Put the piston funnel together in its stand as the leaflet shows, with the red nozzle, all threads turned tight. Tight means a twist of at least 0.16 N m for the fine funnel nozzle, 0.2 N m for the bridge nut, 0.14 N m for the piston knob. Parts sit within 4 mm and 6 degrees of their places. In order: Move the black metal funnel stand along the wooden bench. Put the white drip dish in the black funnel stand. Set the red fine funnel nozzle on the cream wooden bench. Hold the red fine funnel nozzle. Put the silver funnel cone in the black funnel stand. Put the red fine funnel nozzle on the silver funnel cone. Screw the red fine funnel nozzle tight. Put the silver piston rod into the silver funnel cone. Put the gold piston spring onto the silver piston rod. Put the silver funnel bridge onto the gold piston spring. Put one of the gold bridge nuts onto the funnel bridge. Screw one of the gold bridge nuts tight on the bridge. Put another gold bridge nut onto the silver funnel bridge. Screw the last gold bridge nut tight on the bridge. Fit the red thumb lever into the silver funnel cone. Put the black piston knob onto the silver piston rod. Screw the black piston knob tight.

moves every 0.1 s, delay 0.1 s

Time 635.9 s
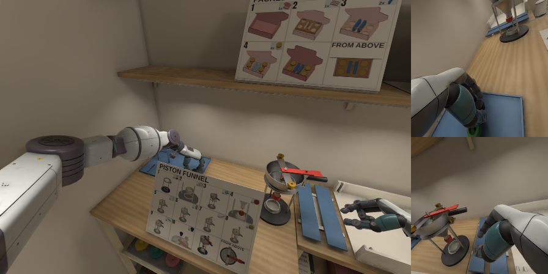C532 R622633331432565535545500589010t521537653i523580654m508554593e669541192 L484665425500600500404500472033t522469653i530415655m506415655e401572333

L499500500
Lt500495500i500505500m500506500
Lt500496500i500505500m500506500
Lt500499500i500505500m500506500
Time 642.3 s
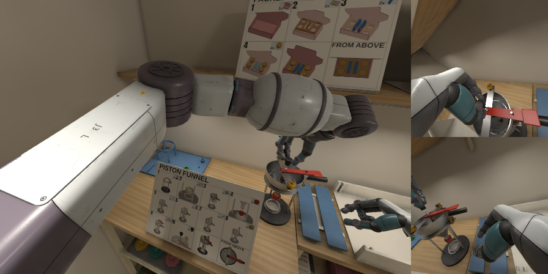C532 R622632331432565535545500589010t521537653i523580654m508554593e669541192 L580598368496600502539503408019t522462653i530422654m506422655e479529338

L500507500e499511502
L500504500
L500502500
hold
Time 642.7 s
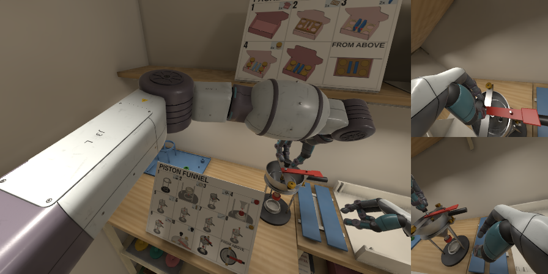C532 R622632331432565535545500589010t521537653i523580654m508554593e669541192 L580600368496600502539503408019t522462653i530422654m506422655e478533338

hold
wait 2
L500500501
L501501501
L501502500
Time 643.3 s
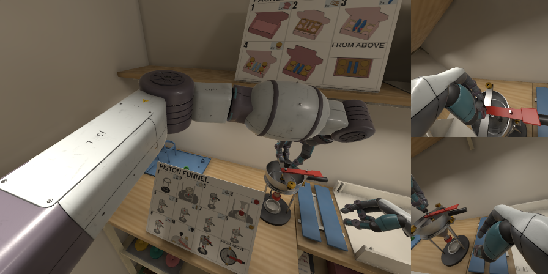C532 R622632331432565535545500589010t521537653i523580654m508554593e669541192 L580600368496600502539503408019t522462653i530422654m506422655e479533338

L500504500
L500504500
L500504500
L500503500
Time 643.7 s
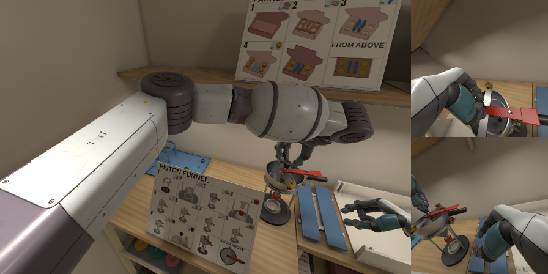C532 R622632331432565535545500589010t521537653i523580654m508554593e669541192 L580602368496600502539503408019t522462653i530422654m506422655e479534338

hold
L500502500e498509502
Le498509502
hold
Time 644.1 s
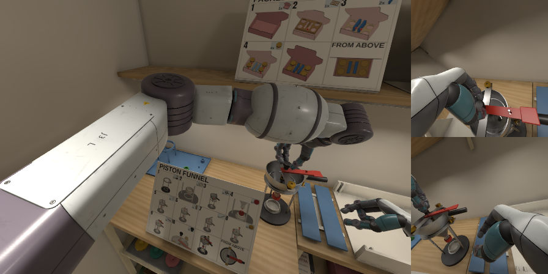C532 R622632331432565535545500589010t521537653i523580654m508554593e669541192 L580602368496600502539503408019t522462653i530422654m506422655e479536339

Lt500494499
Lt500495499
Lt500492498i500504499m500503499
Lt501487496i500507498m500505498
Lt501483495i500510497m500506497
L500503501
L500505501500502500500
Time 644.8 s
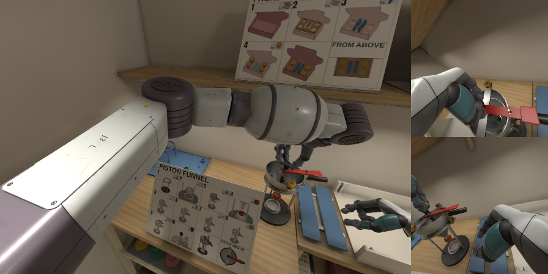C532 R622632330432565535545500589010t521537653i523580654m508554593e669541192 L580602368496600502539503408018t522461653i530423654m505423654e479537339

L500505500500509500500m501506498e490506503
L500506500500518500500e480515506
L499506500500525500500e471514508
L499506501500530499500e466508508
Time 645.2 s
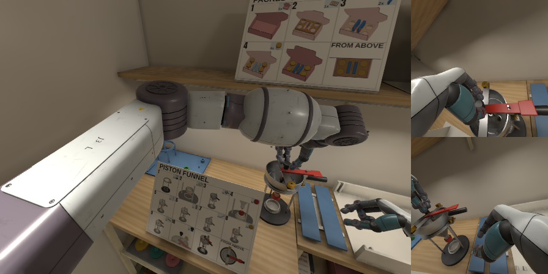C532 R622632331432565535545500589010t521537653i523580654m508554593e669541193 L581603368496600503523503403017t521461653i530423654m506423654e475539340

L499505501500532499500e464502507
L500505501499533499500e464502506
L500505501499533499500e464504505
L500505501499533499500e465506504
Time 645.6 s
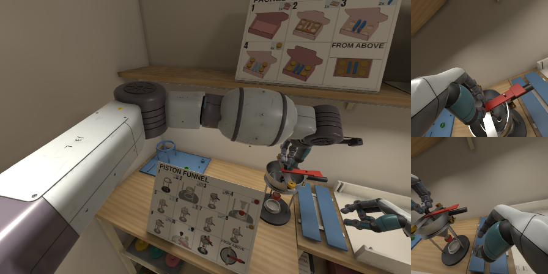C532 R622632331432565535545500589010t521537653i523580654m508554593e669541193 L581603368497600504479503402017t521461653i530424654m506423654e462540343

L499505501500533499500e467507502
L500505501500532499500e469509502
L500505501499532499500e472510501
L500505502499533499500e475511501
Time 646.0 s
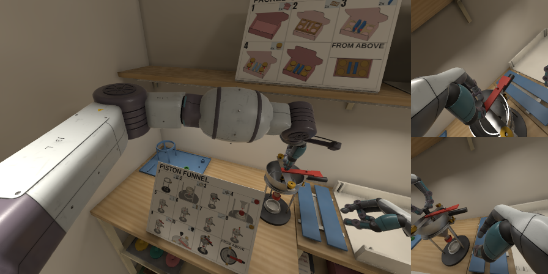C532 R622632331432565535545500589010t521537653i523580654m508554593e669541193 L581603367499600505438503421017t521461653i530424654m506423654e450541344

L500505502499533498500t502483495e479510500
L500505502499533498500
L500505502499532499500
L501505502499532499500
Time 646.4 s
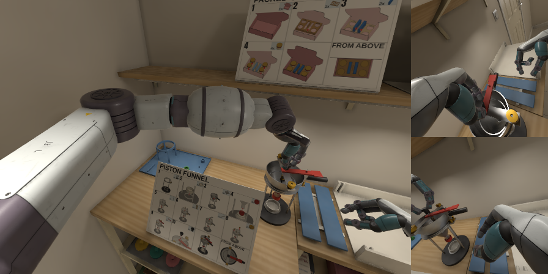C532 R622632331432565535545500589010t521537653i523580654m508554593e669541193 L580603367501600504410503457017t522461653i530424654m506424654e442544344

L502505502499529499500
L501505502499524499500
L502505501500514499500
L502505501500506499500
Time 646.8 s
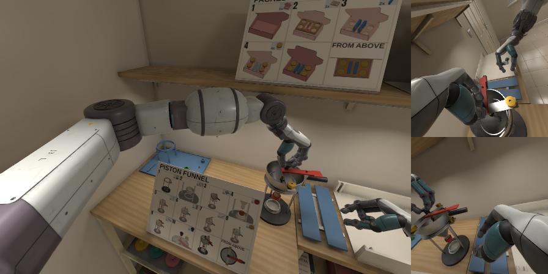C532 R622632331432565535545500589010t521537653i523580654m508554593e669541193 L580603367503600503400503493017t523461653i531424654m506424654e441551344

hold
hold
L502503501t500487497i499506499m500503499
L502502501t500496499i500502500m500501500
L503500501t500501500i500500499m500499500
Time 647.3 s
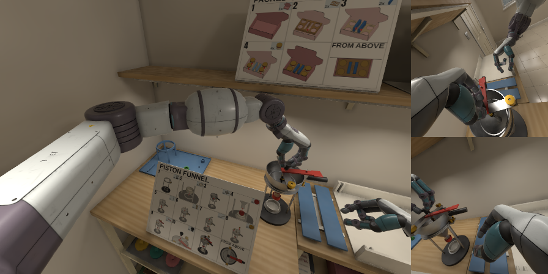C532 R622632331432565535545500589010t521537653i523580654m508554593e669541193 L580603367503600503400503495018t523462653i530424654m506424654e441552344

L502500501i500499500e501496500
Lm500499500
Lt500499500i500498500m500498500
L501501500t499501500i500497500m500497500
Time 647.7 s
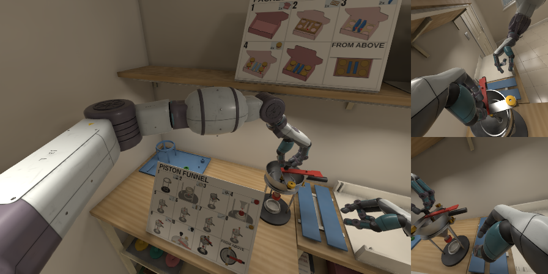C532 R622632331432565535545500589010t521537653i523580654m508554593e669541192 L580603367503600503400503495022t523465653i530422654m506423654e441551344

Li500498500
Lt499500499i500501500m500499500
L499501500498500501500t499500499i501500500m500499500
L498500500497498501500i500499500
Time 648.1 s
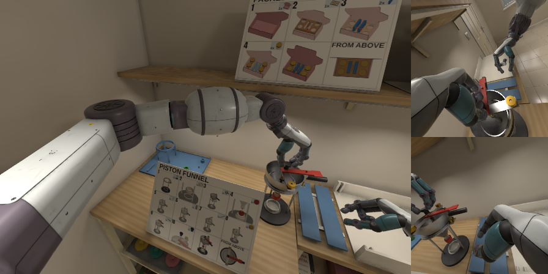C532 R622632331432565535545500589010t521537653i523580654m508554593e669541192 L580603367503600503400503495025t523466653i530421654m506421654e441551344

L499500500498488501500i500499500
L499501500499477501500i499498500m500498500
L500500499500469501500m500498500e497485500
L500500499500465500500i499498500m500498500
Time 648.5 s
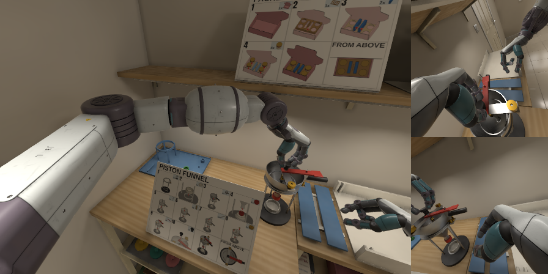C532 R622632331432565535545500589010t521537653i523580654m508554593e669541192 L579603367501600500404501474026t522466653i530420654m506419654e441548344

L501501499500463500500t499501501i500498501
L501500500501461501500m500499500
L502501500501458501500
L502500500501457501500e532488499
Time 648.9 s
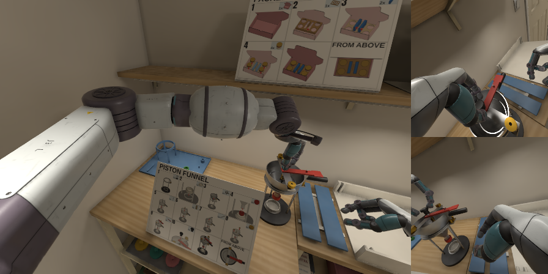C532 R622632331432565535545500589010t521537653i523580654m508554593e669541192 L580603367501600500430501428029t522467653i530417655m506417654e443543344

L501500500501457501500
L501500500501456502500e543490496
L501501501501456502500
L501500501501456502500e549497493
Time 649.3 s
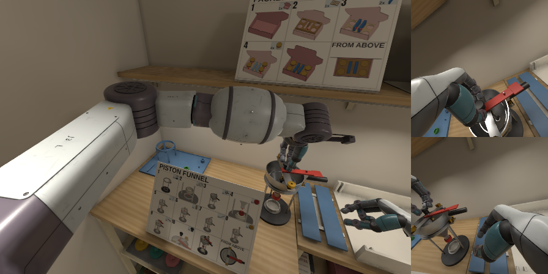C532 R622632331432565535545500589010t521537653i523580654m508554593e669541192 L580603368501600501485501401030t522467653i530417655m506417654e456540343

L501501500500459502500
L501500500500464502500
L500500499500474502500
hold
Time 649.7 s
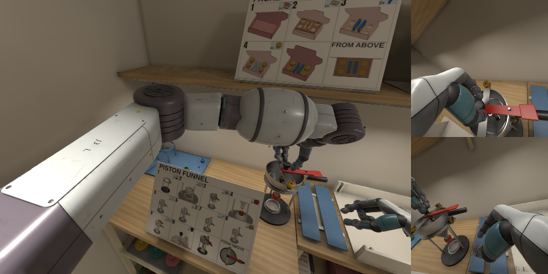C532 R621632331432565535545500589010t521537653i523580654m508554593e669541192 L580603368501600501538501407030t522467653i530417655m506417654e473541341

hold
hold
L499500500500500501500
L500500501t500495500i500505500m500503500
